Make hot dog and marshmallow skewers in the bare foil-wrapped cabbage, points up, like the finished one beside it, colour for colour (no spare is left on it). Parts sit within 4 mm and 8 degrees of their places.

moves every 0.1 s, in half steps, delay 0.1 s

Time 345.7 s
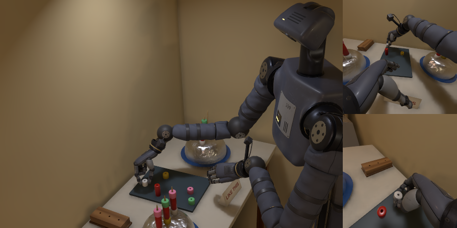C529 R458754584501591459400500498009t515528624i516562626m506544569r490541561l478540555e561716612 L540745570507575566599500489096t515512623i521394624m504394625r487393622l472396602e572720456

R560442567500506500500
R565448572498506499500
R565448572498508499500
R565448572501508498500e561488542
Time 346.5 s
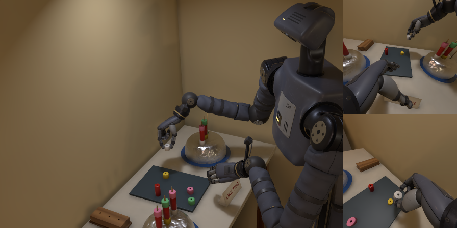C529 R485731614496591460400499509009t515528624i516562626m506544569r490541561l478540555e588711631 L540745570507575566599500489096t515512623i521394624m504394625r487393622l472396602e572720456

R565448572501508498500
R565448572501508498500
R565450572498508499500
R567450572498508499500
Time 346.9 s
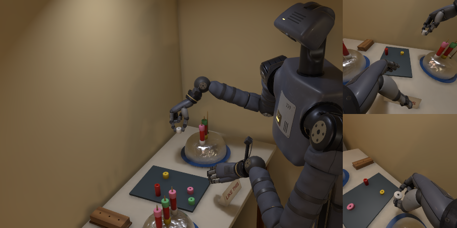C529 R499720630493591460401500515009t515528624i516562626m506544569r490541561l478540555e599706637 L540745570507575566599500489096t515512623i521394624m504394625r487393622l472396602e572720456

R567450572501508498500
R567454574501508498500
R569462575500508500500
R572474578500508500500
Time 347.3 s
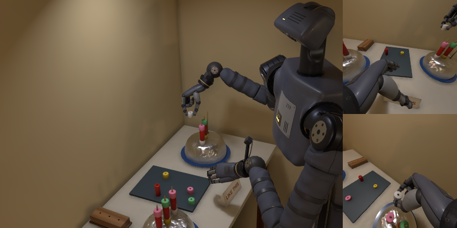C529 R513710646491591460402500521009t515528624i516562626m506544569r490541561l478540555e608702638 L540745570507575566599500489096t515512623i521394624m504394625r487393622l472396602e572720456

R571486580500510500500
R568500577499508498500
R564514569499508498500
R552524558
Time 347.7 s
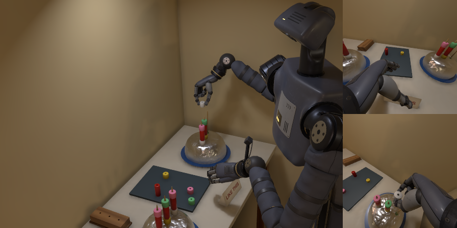C529 R527710662489591460404500528009t515528624i516562626m506544569r490541561l478540555e615701637 L540745570507575566599500489096t515512623i521394624m504394625r487393622l472396602e572720456

R542528545500504500500
R529524531
R518518517502502499500
R508508508502502499500
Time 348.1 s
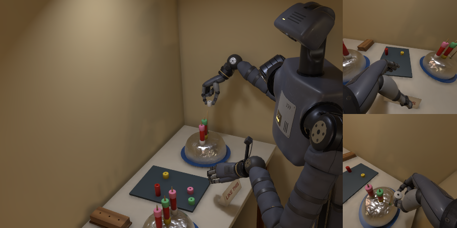C529 R534715669488591461405500530009t515528624i516562626m506544569r490541561l478540555e618701635 L540745570507575566599500489096t515512623i521394624m504394625r487393622l472396602e572720456

hold
R500500500
hold
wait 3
R489502487
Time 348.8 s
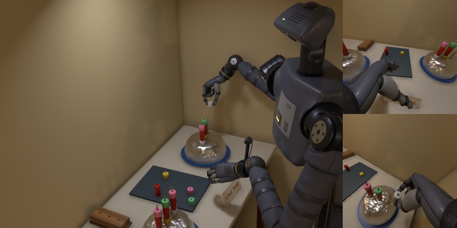C529 R534715670488591461405500530009t515528624i516562626m506544569r490541561l478540555e618701635 L540745570507575566599500489096t515512623i521394624m504394625r487393622l472396602e572720456

R480504474
R481504472
R486504477
R492504485
